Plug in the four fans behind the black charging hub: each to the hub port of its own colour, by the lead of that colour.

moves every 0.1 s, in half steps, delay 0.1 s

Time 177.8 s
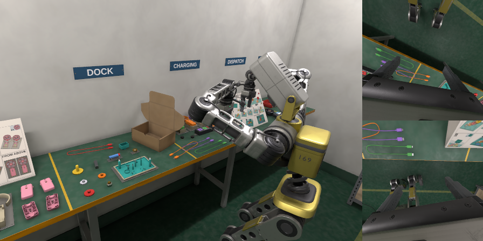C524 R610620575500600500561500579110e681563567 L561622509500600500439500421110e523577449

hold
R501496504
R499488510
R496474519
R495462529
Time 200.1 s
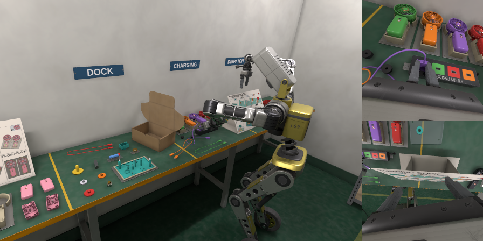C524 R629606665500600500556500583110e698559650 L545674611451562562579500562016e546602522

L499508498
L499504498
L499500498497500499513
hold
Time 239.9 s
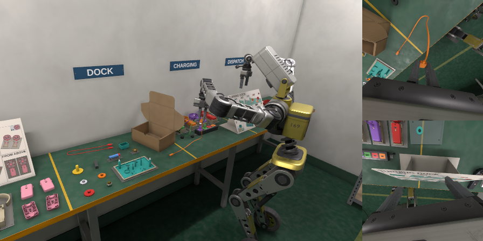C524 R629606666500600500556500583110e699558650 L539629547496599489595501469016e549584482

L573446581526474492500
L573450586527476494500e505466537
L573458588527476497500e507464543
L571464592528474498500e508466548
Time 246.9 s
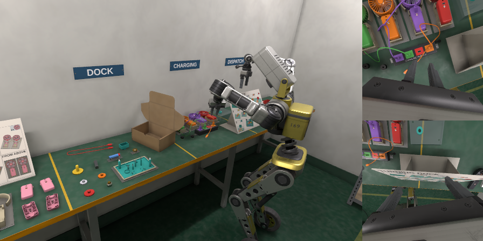C524 R629606666500600500556500583110e699558650 L567648615496595531599501510029e554576530

L471522452462536501500
L474536457463534505500
L476546463462534508500
L480552473463534510500
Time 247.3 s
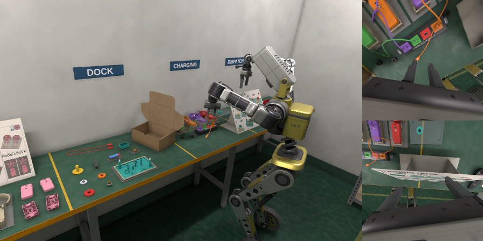C524 R629606666500600500556500583110e699558650 L561652604500600504599500484029e554581532

L486556478466534510500
L489556483469530511500
L491552487474526512500
L495544489482520509500
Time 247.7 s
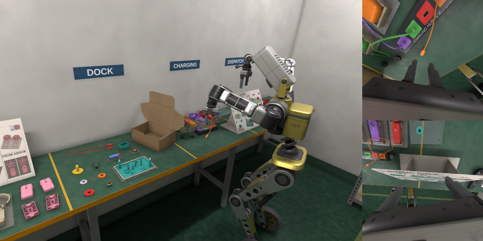C524 R629606666500600500556500583110e699558650 L557664599491597480592500460029e557587542

L496534491490512507500
L496520493495506503500
L497510495
hold
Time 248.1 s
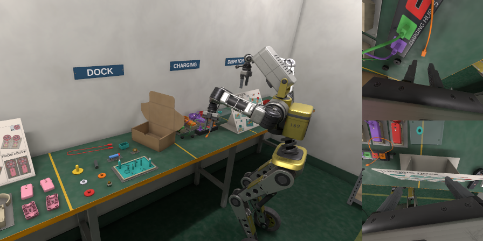C524 R629606666500600500556500583110e699558650 L556671597484595472587500451029e559591547

L501502497
hold
L500500500
hold
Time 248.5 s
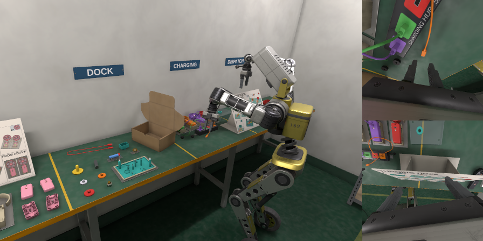C524 R629606666500600500556500583110e699558650 L556672597484594472587500451029e559591546

L500508500
L500516500
L500528500500498500500
L501534502
L501538502
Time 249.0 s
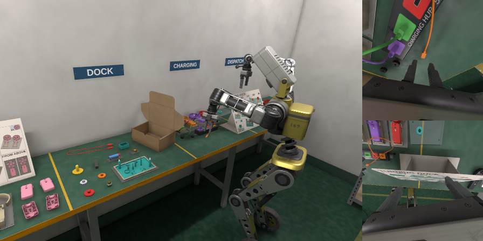C524 R629606666500600500556500583110e699558650 L556675597484594471587500451029e559593547

L500536500
L500526500
L500514500501500502500
L500506500
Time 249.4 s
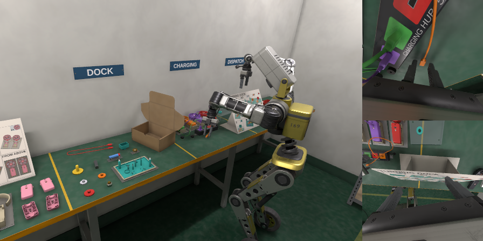C524 R629606666500600500556500583110e699558650 L556682597484594471587500451029e559598549

hold
hold
L500500500500500500471
hold
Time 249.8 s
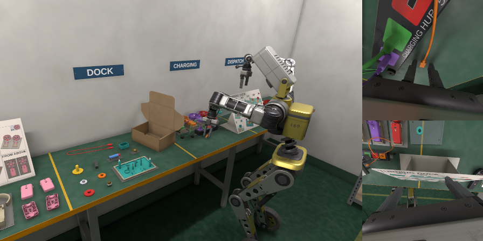C524 R629606666500600500556500583110e699558650 L556683597483594472587501451029e559598549

hold
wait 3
L500492500502498499500
L498480501503496498500
L498460504508490494500e490470478
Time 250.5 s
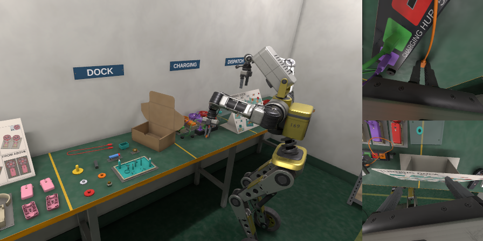C524 R629606666500600500556500583110e699558650 L556683597484595472588501452012e559598548

L496444505516484492500e483460468
L492426510527476490500
L489416517533470488500
L484412523536466488500
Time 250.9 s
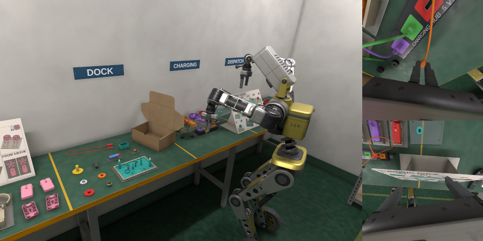C524 R629606666500600500556500583110e699558650 L555671598492598483593501463012e555590541

L478414529538466489500
L472420538539466491500
L468428545540464495500
L462438554539464498500
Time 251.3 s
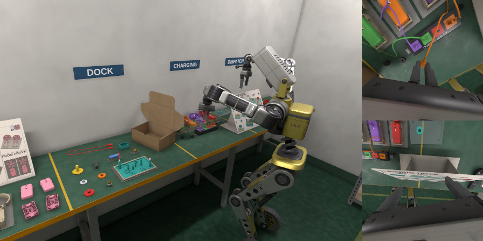C524 R629606666500600500556500583110e699558650 L551652604501600510599501487012e551583528

L456446560539466501500
L450462566539466505500e502494499
L448478570540466507500e503498508
L446496574540464510500
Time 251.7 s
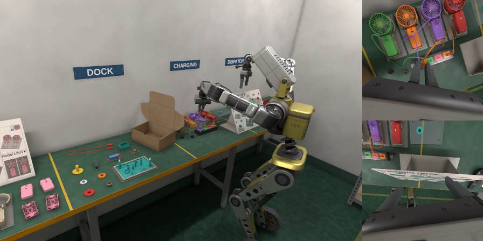C524 R629606666500600500556500583110e699558650 L541641617494592538599501514012e551581525

L446512571539464512500
L452534565537466516500
L458550556535466517500
L469558544533470517500
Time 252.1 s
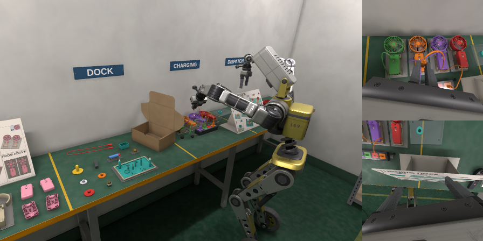C524 R629606666500600500556500583110e699558650 L530643632474577558592501540012e552583531

L479562533527474516500
L487560523522478515500
L493552514517482511500
L497536509512490507500
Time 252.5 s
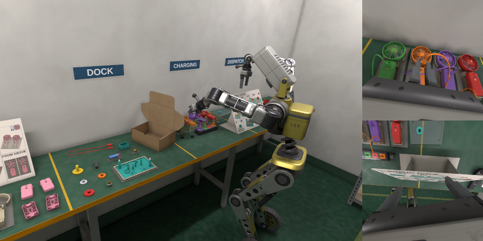C524 R629606666500600500556500583110e699558650 L525655640454560565582501558012e554592539

L497524507505496504500
L498514504
L499508503
hold
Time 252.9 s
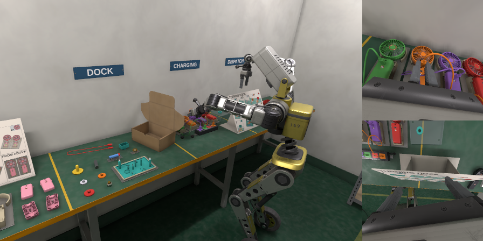C524 R629606666500600500556500583110e699558650 L524661642449555566579500562012e554599541

hold
hold
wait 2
L503512501
L503524501e504512509
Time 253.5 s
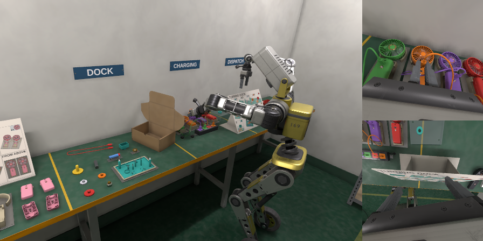C524 R629606666500600500556500583110e699558650 L524661642449555566579500561012e554599541

L503530501
L501524502
L501520502
L501516502
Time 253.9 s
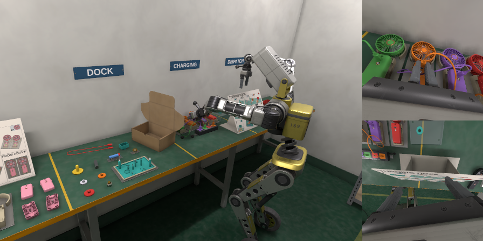C524 R629606666500600500556500583110e699559650 L524667642449555566579500562012e554603542

L502516499
L502516499
L500520500
L500526500
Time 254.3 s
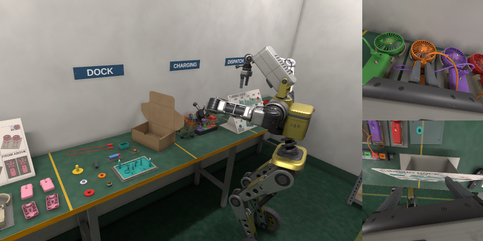C524 R629605665500600500556500583110e699558650 L524669642448554566579500562012e554605542

L500528500
L500532500
hold
L499526498
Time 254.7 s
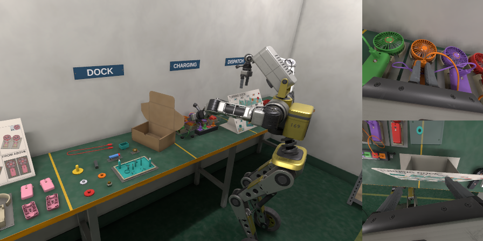C524 R629605665500600500556500583110e699559650 L524670642448554566579500562012e554607542

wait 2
L500518500
L500510500
L500506500
L500502500497500499513
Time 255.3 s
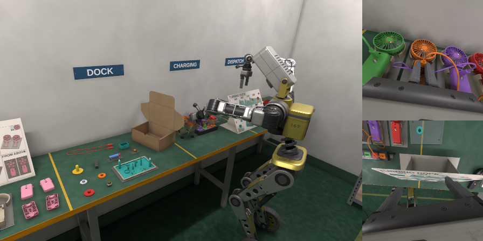C524 R629606666500600500556500583110e699559650 L524670642448554566579500561012e554606542

hold
hold
hold
hold
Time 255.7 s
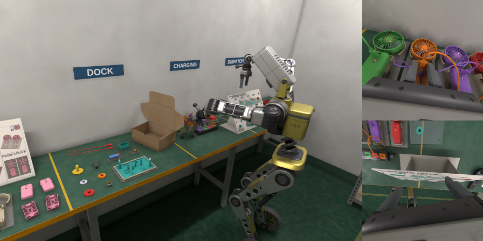C524 R629606666500600500556500583110e699559650 L524670642448555566579501561025e554606542

hold
L504496495
L508490490e497484495
L513476480
L516462473499500498500
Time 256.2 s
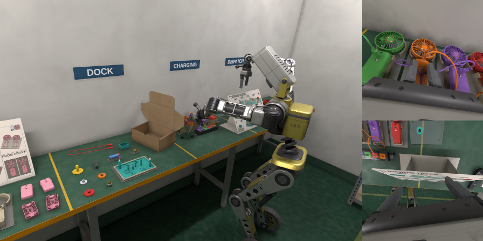C524 R629606666500600500556500583110e699558650 L526668640448555565579501561025e553603541

L517440467498500497500
L518424462495500496500e491426461
L517418450491500494500e496412454
L517424438489500491500
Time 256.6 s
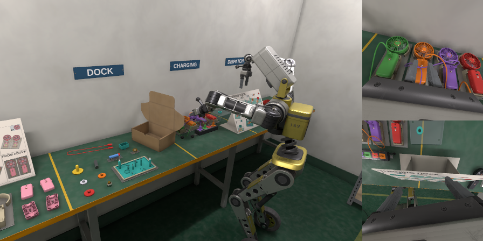C524 R629606666500600500556500583110e699558650 L529655633450558564579501561025e551593535

L522440421484500487500
L526458406481500486500
L529472395480500484500e505440420
L530480386478498481500
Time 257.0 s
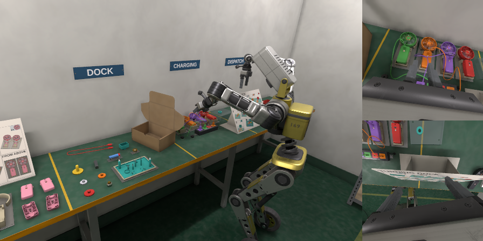C524 R629606666500600500556500583110e699558650 L534643615456569557579500561025e551577520

L532484381476498482500
L533486383476500482500e503492402
L529486395479500483500e501506411
L525488411483500485500e506504426
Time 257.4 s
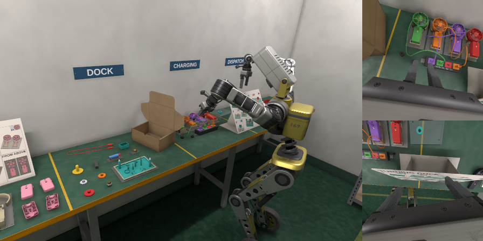C524 R629606666500600500556500583110e699558650 L541639590465582545579500562025e552570501

L517492436486500490500
L510496460490500492500
L502498482
L501500494
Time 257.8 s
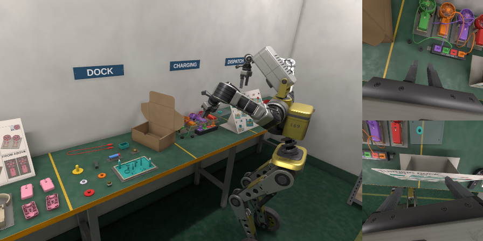C524 R629606666500600500556500583110e699559650 L545637578471588538579500562025e553570488

hold
hold
hold
R500490500e500490500 L500490500e501488502
R500474500e500474500 L500474500e501472502
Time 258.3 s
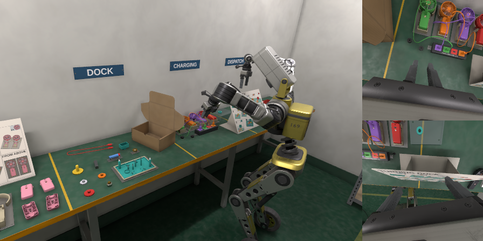C524 R629606666500600500556500583110e699558650 L545637578471588537579500562025e553570488

R500458500e500460500 L500460500e500460500
R500452500e499454498 L500452500e500456500
R500450500e499454498 L500450500e502456499
R500456500e500458500 L500456500e500458500
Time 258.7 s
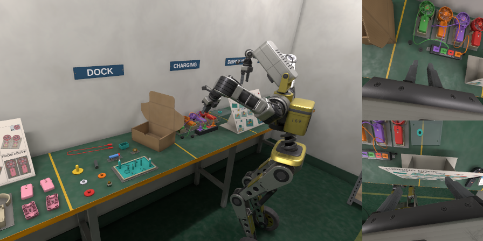C524 R629596666500600500556500583110e698551649 L545628578471588537579500562025e554563488

R500470500e502462503 L500470500e497462502
R500488500 L500488500e498478504
hold
hold
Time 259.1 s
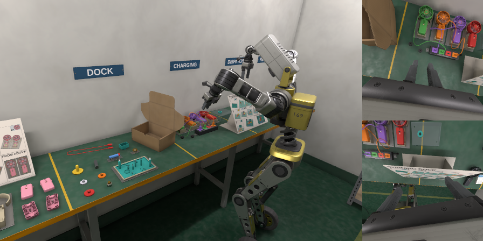C524 R629591666500600500556500583110e699543650 L545623578471588537579500562025e553555488

hold
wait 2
R501500502500502500500
R506500501500506500500
R511498502498510501500
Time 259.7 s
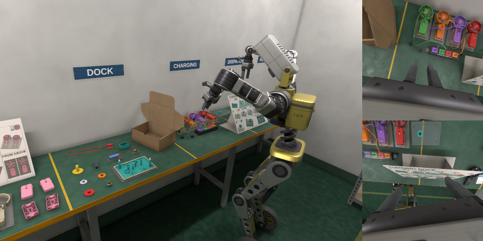C524 R629591666500600500556500583110e699544650 L545623578471588537579500562025e553555488

R515498504498514501500
R519498504498520501500
R524500503499526503500
R529500505498532504500e532508493
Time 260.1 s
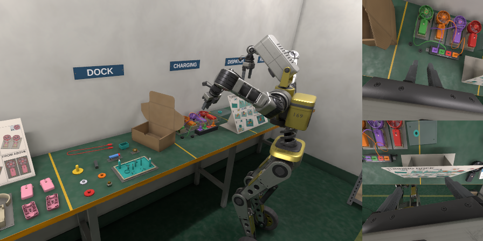C524 R632591667499600499565501576110e702545650 L545623578471588537579500562025e553555488

R532500505495536503500e533510492
R534502504492538503500e534514494
R537506502492542503500e537520495
R538508499491546504500e542524494
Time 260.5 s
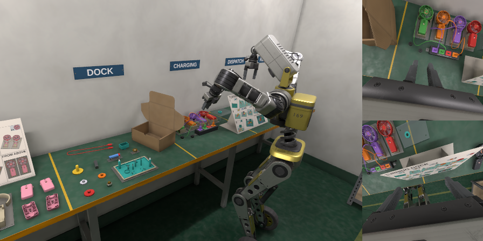C524 R639591667496600496582505556110e709547648 L545623578471588537579500562025e553555488

R538510496488550503500
R536514493485550503500
R531518489485552503500
R526520485482552502500e536542500
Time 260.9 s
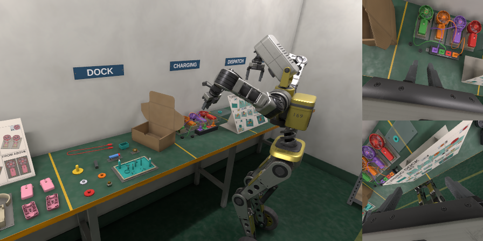C524 R647593667491599490597511522110e718554647 L545623578471588537579500562025e553555488

R524522482478552500500e533546502
R519526478477552498500e527548504
R511526473476552497500e523552506
R503526469475550495500e514552510
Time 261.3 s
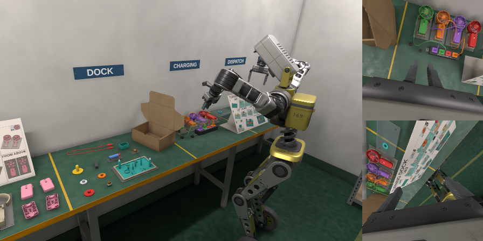C524 R652598663484597480598512482110e725563648 L545623578471588537579500562025e553555488

R498526465476546492500e509554513
R495524463475544490500e499556517
R488520460475542488500e495550518
R483518456476538485500e487546520
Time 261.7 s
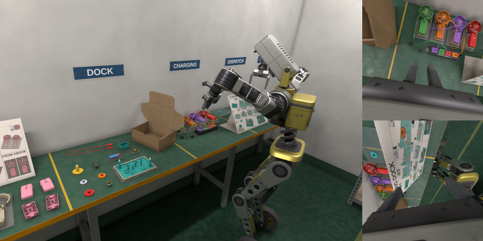C524 R652603655480593469585501447110e728575650 L545623578471588537579500562025e553555488

R482516454478536481500e484544523
R481512453481534479500e474540527
R481510453486532478500e472530526
R481508453487530477500e466524525
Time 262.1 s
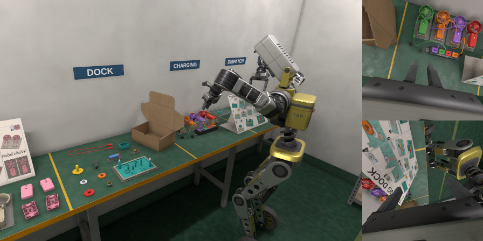C524 R648607646482590460566481428110e724584655 L545623578471588537579500562025e553555488

R484504453491528475500e462518525
R486502454496526472500e459510525 Le500500500
R489500457501526473500e459502522 L500500500
R491500458505530471500e456496520
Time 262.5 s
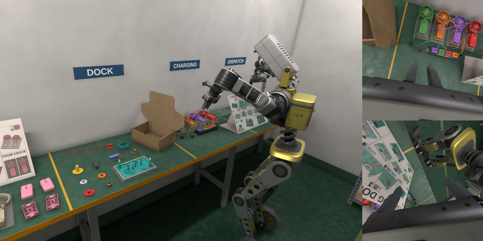C524 R645608636489590457546466418110e716589660 L545623578471588537579500562025e553555488

R495500463507528471500e459488518 Le502498499
R499500469510526475500e463482513
R501498473513526477500e466476510
R503500476516526477500e466478510
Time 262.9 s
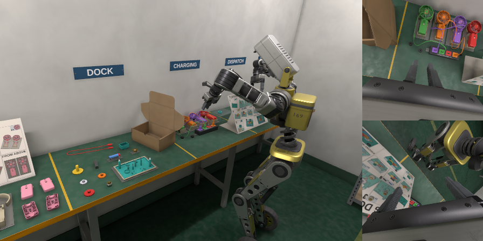C524 R643608628500593463521464409110e707586664 L545623578471588537579500562025e554555488

R505500482517526479500e471474507
R507500486518524481500e477472505
R507498488519524485500e478472503
R509500492519522485500e479474502
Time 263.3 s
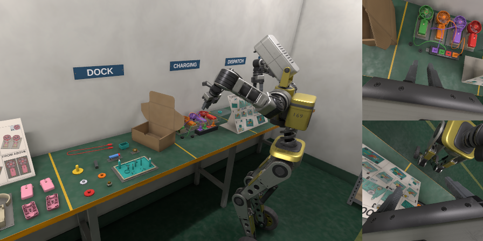C524 R644608624509596475498475403110e701580666 L545623578471588537579500562025e554555488

R508500494518520488500e483474499
R507500496517518489500e486476500
R508498497514518493500e489480498
R506498498513516494500e493480497
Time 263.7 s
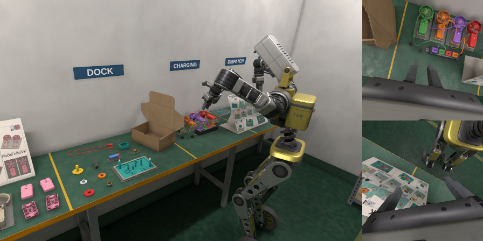C524 R646608622516598486481490402110e697575666 L545623578471588537579500562025e554555488

R506500501511512495500
R504500499509508496500
R503500501505506497500
hold
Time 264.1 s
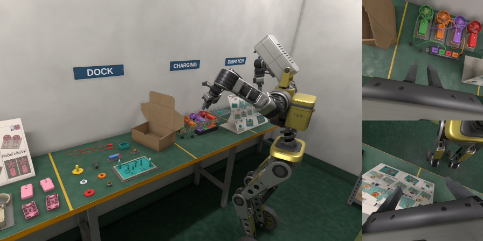C524 R647608622518598493471499404110e695572665 L545623578471588537579500562025e554555488

R500500500
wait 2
B500500501
B499500506
B497500514
